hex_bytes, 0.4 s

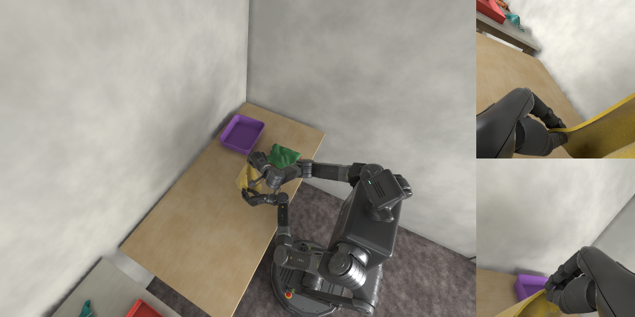R 64 1030 755, -26 82 51, -36 -57 74, 0, tips 15 40 125, 23 52 126, 4 53 127, -13 47 122, -28 49 109. L 38 1241 705, -64 21 73, 75 0 66, 0, tips 17 -38 126, 22 -50 125, 9 -51 127, -13 -47 122, -28 -49 109. Base. Camera 1383, 0 80 60, 100 0 0

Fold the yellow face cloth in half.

7F38177DC8898F9671FFF8008008008008008008008008008008008008008008008C769474661B635901FFE800800800800800800800800800800800800800800800800800800
